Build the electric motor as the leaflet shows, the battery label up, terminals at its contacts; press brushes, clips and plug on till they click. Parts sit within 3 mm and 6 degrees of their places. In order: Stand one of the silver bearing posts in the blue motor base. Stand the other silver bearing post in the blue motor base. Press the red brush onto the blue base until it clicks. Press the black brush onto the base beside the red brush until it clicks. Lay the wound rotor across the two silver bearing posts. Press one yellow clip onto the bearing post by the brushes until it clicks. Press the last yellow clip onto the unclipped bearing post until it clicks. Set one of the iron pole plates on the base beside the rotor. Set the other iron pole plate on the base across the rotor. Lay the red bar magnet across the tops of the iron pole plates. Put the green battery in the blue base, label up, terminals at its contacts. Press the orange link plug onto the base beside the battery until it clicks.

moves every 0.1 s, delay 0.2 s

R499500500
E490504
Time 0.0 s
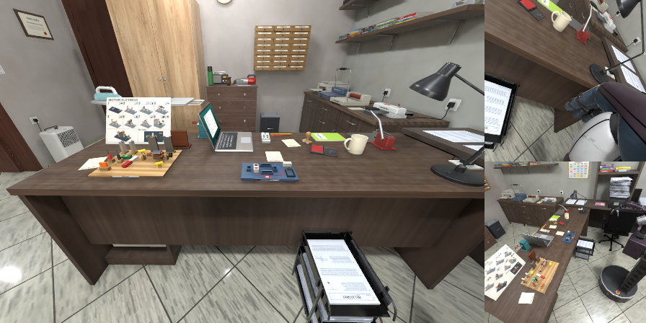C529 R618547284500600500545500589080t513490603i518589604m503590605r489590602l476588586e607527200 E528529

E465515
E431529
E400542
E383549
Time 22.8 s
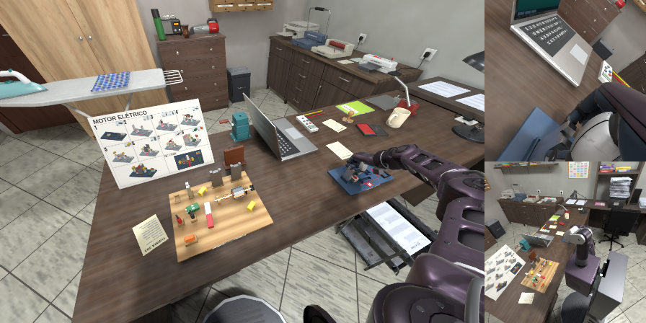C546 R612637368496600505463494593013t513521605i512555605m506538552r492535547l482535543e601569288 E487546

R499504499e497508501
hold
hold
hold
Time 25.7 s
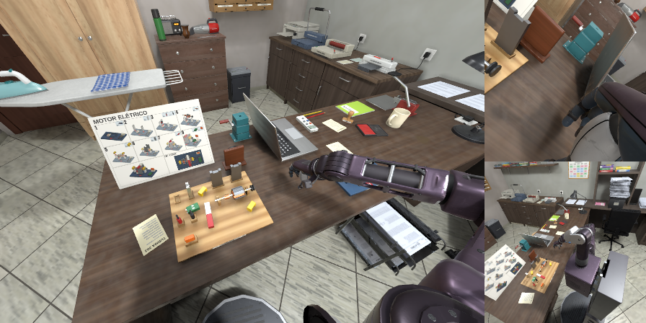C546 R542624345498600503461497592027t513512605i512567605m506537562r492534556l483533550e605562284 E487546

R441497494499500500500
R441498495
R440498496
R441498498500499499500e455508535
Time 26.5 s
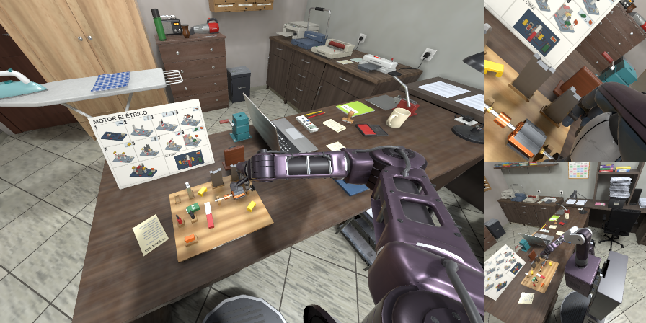C546 R495623342499600501461498592027t513512605i512567605m506537562r492534556l483533550e572571313 E487546

R441499505e440485519
R441500506500499500500e441490513
R442501508e442497507
R445502509e447504501
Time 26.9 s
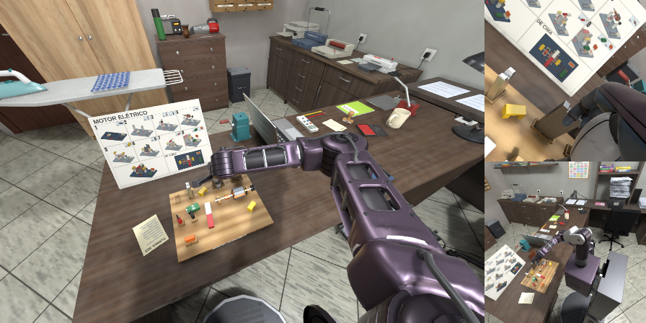C546 R471623344500600500461500592027t513512605i512567605m506537562r492534556l483533550e548566320 E487546

R449503510500500500500e447504498
R459506508
R471509506
R485512503
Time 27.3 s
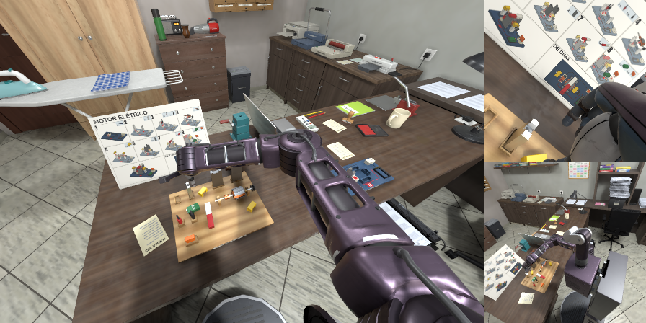C546 R453624347500600499460501592027t513512605i512567605m506537562r492534556l483533550e532567320 E487546

R496514501
R501510500
hold
R500500499
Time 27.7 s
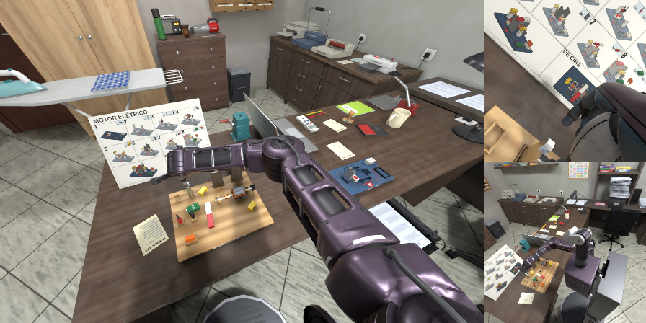C546 R448629349500600499460500592027t513512605i512567605m506537562r492534556l483533550e524571318 E487546

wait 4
R501500499
hold
hold
hold
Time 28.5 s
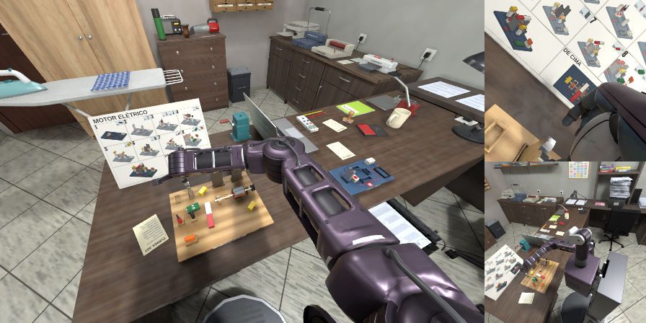C546 R448629349500600500460500592027t513512605i512567605m506537562r492534556l483533550e524571318 E487546

R500504498499500501500
R501510496498500501500
R501515497
R500516498
R499515499
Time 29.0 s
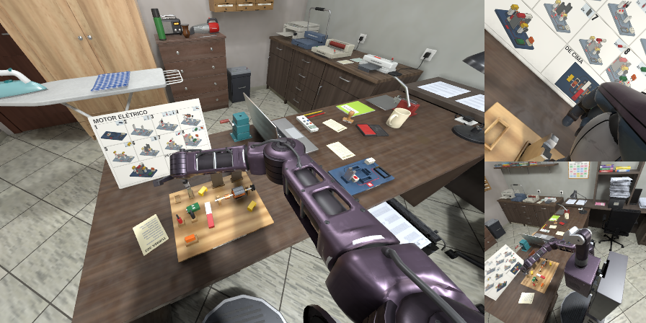C546 R449632348499600498460502592027t513512605i512567605m506537562r492534556l483533550e525573318 E487546

R500513499
R500507499
hold
hold
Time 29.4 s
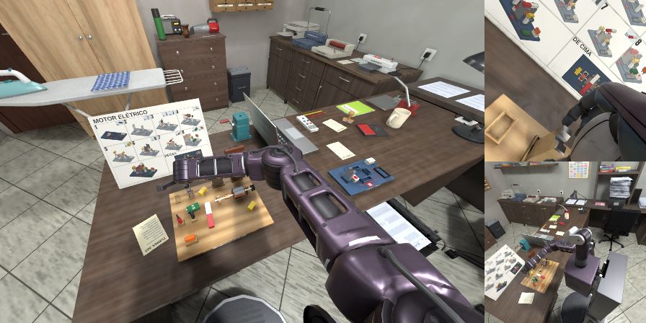C546 R449638348499600498460502592027t513512605i512567605m506537562r492534556l483533550e524576317 E487546

Rt500505500i500495500
hold
Rt500505500i500494500
Rt500504500i500494500
Rt500504500i500494500
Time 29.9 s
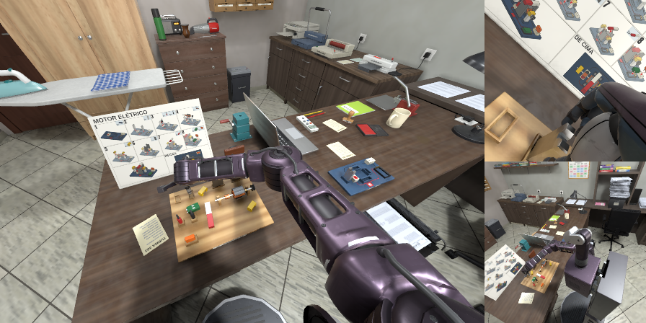C546 R449638348499600498460502592021t513516605i512563606m506537562r492534556l483533550e524576317 E487546

Rt500504500i500494500
Rt500505500i501494500
Rt500504499i501494499
Rt501516496i503483495m500500498r500500498l500500498
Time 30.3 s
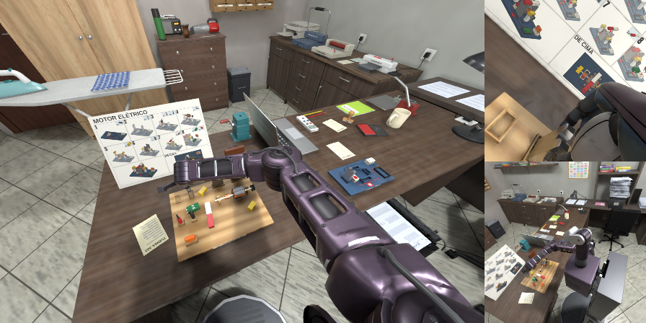C546 R449638348499600498460502592015t513519605i512557606m506537562r492534556l483533550e524576317 E487546

Rt502526491i504474489m500500497
R500498499t503530489i505472487r500500497
R500491499t503530488i504471486m500500497l501500498
R500483498t504530488m500500497r500500498
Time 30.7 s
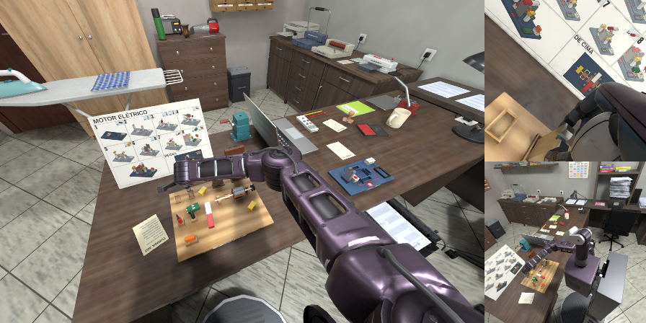C546 R449638348499600498460502592013t513521604i515555606m506537560r492534554l482533548e524576317 E487546

R506478497r500500498l501500498e510485505
R514478496500500501500m500500497r499500498l500500498e519485506
R527479496e531485507
R539479495500499500500m500500498r500500498l500500498e543486506
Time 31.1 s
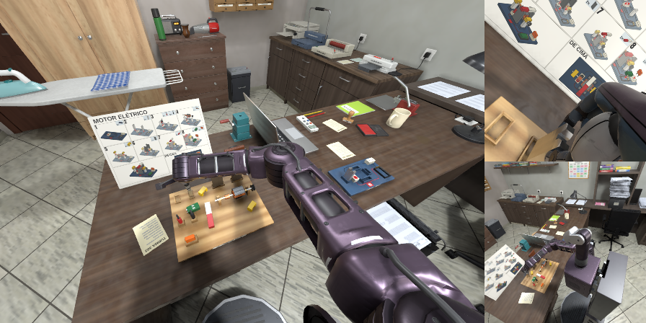C546 R450632348499600498460501592012t513521604i513555605m506537557r492534552l483533546e528572319 E487546

R549480497m500500498r500500498e550484504
R553481499500498499500
R555484503500498499500
R555486506500497499500
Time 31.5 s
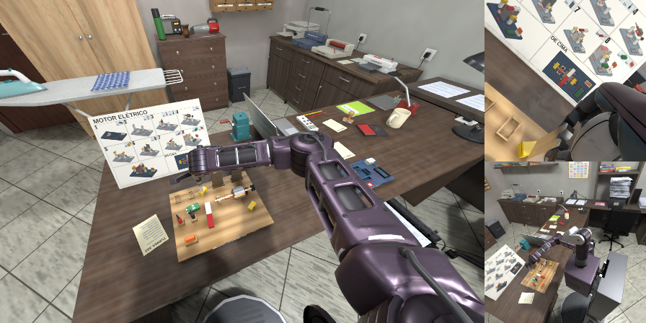C546 R466624347498600498459501591012t513521604i513555605m506537554r492533549l483533544e547566320 E487546

R555490510
R555493512500498498500e547488485
R555497513
R554501514500498499500
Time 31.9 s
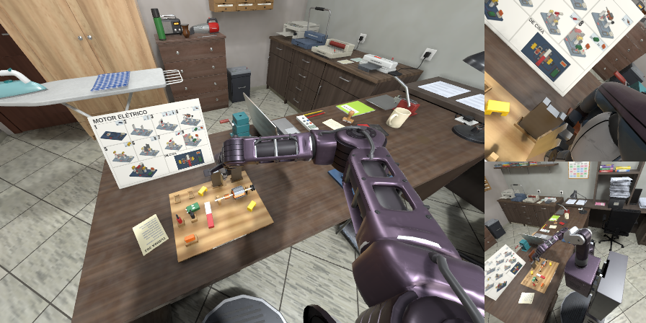C546 R489619350499600499457501590012t513521605i513555605m506537553r492533549l483533544e568562316 E487546

R554506515
R554509515500499501500
R554512516500499501500e532499477
R551513516501498500500e525500480
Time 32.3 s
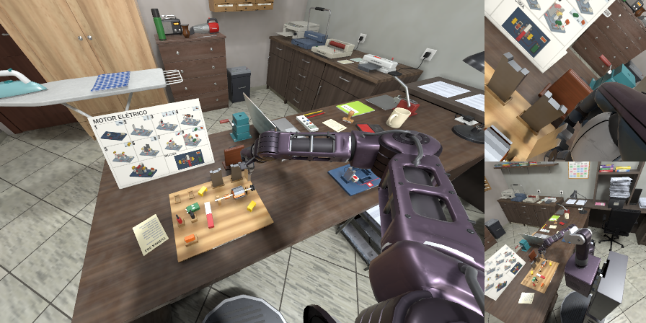C546 R511620356500600499454501589012t513521605i513555605m506537553r492533549l483533544e584561307 E487546

R546513514501498499500e519498484
R540512511501498499500
R530507508
R521505505
